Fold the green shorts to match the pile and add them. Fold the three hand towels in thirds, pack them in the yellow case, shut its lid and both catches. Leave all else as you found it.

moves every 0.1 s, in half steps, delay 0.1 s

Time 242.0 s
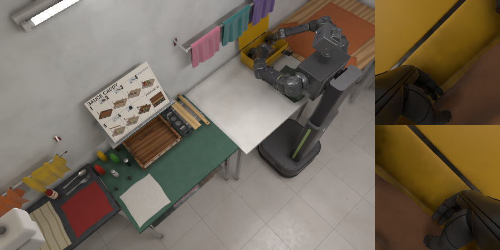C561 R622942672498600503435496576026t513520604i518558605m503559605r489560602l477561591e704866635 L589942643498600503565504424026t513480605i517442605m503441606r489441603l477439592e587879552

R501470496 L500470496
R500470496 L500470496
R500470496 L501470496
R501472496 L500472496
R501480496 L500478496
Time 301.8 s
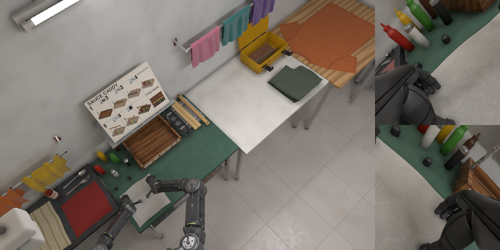C561 R398949381500600500435500576053t513507605i517572605m504572605r490573602l477574592e479869350 L364949353500600500565500424053t513493604i518427605m504428605r490428602l478430593e357876268

Lr500505500l499500499
Rt500505500i500495500m500495500r500495500l500496500 Lt500495500i500505500r500505500l499499499
Ri500495500m500495500r500495500l500496500 Lm500505500r500505500l499497498
Rm500495500r500495500l500496500 Lm500505500r500505500l499497498
Rt500505500i500495500m500495500r500495500l500496500 Lt500495500i500505500m500505500r500505500l499492498
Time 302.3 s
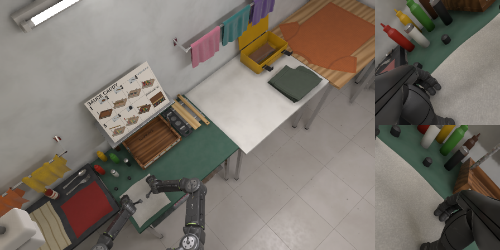C561 R398949381500600500435500576045t513509605i517569605m504565605r490565602l477566592e479869350 L364949353500600500565500424048t512491605i518430605m504432605r490436602l477432594e357876268

Rm500495500r500495500l500496500 Lm500505500r500505500
Rt500505500m500495500r500494500l500496500 Lt500495500m500505500r500505500
Rt500505500i500495500m500495500r500494500l500496500 Lt500495500m500505500r500505500
Rt500505500m500495500r500494500l500495500 Li499500500m500505500r500505500
Rt500506500m500495500r500494500l500495500 Lt500495500m500505500r500505500
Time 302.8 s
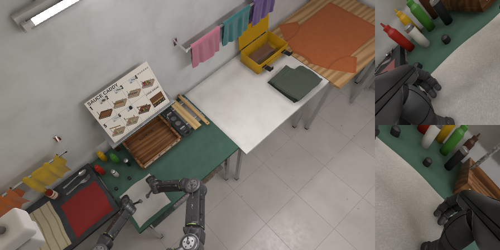C561 R398949381500600500435500576039t512511605i517568606m504557605r490556602l477560592e479869350 L364949353500600500565500424043t512490605i518430606m504438605r490444602l476425592e357876268

Rt500506500i500495500m500495500r500494500l500495500 Lm500505500r500505500
Rt500506500i500495500m500495500r500494500l500495500 Lt500495500m500505500r500505500
Rt500507500i500495500m500495500r500494500l500495500 Lt501500500m500505500r500505500
Rt500508499i500494499m500495500r500494500l500494500 Lm500505500r500505500
Rt500509499i500494499m500495500r500494499l500494500 Lm500505500r500505500
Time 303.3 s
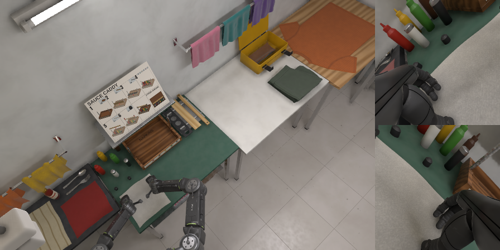C561 R398949381500600500435500576032t512513605i517565606m504549605r490547603l476552592e479869350 L364949353500600500565500424041t512490605i517430605m504443605r490451602l476425592e357876268

Rt500509499i500494499m500495500l500494500 Li500499500m500505500r500505500
Ri500496500m500495500l500494500 Lm500505500r500505500
Rt500509500i500496501m500495500r500499500 Lt500499500m500506500
hold
Rt500510500i500495500 Lm500506500
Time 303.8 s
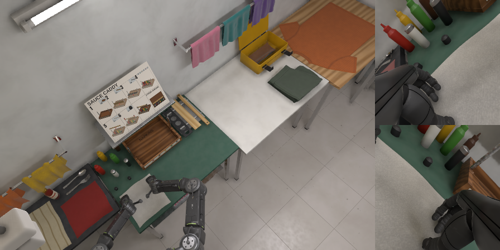C561 R398949381500600500435500576019t512518605i517558606m504542605r490542602l476544592e479869350 L364949353500600501565501424040t513490605i517429605m504445606r490458602l476425592e357876268

Rt501510500i500493500 Lm500507499
Rt501511499i500493499
Rt501513499i500493500 Lm500507499
Rt501514499i500494500 Lm500506500
Rt501514498i500494500 Lm500506500
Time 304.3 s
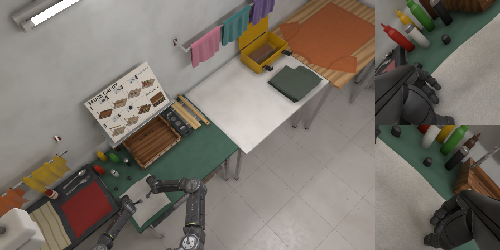C561 R399948380500600500435500576011t512521607i517548606m504541605r490542602l476543592e479869350 L364949353500600501565501424037t513489605i517429605m504449606r490458602l476425592e357876268

Rt501516498i500493500
Rt501516497i500497499 Lm500507499
Rt502520495i500496498m500498499 L501508496m500508499
Rt502522493i500495497m500497498 Lt500498500m500505499r499498500
Rt502519493 Lt500492500i500503500m500502499r500489500
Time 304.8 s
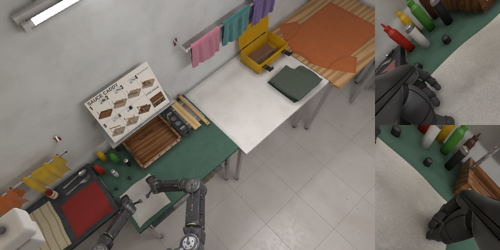C561 R399949381500600500435500576000t512534605i518542604m504540605r490542602l476543592e479869350 L364949353500600500565501424035t513489605i517429605m503454606r490457602l476425592e357876268

Lt500488498i500505499m500503498r500490500
Rt502513495i499496499 Lt501486497i500507499m500504498r500493500
Lt501486498i500506500m500504499r500499500
Li500506500m500503500r500502500
Rt501511495i500495498 Lt500495500i500506500m500504500r500503500l501501500
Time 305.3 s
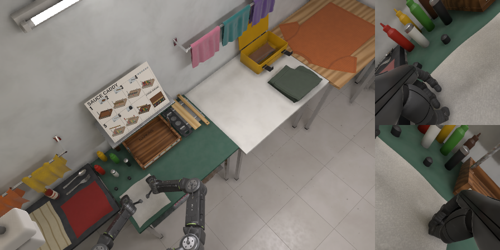C561 R399949381500600500435500576000t512536604i517543605m504540604r490542602l476543592e479869350 L364949353500600501565500424014t513473603i517434605m503459604r490449602l476424592e357876268

Rt502512496 Lt500496499i500507499r500504500
Li500508499r500504500
Lt500497499l500498499
Lr500502500
R499500497 L499500497500500500500
Lt500499500i500508499
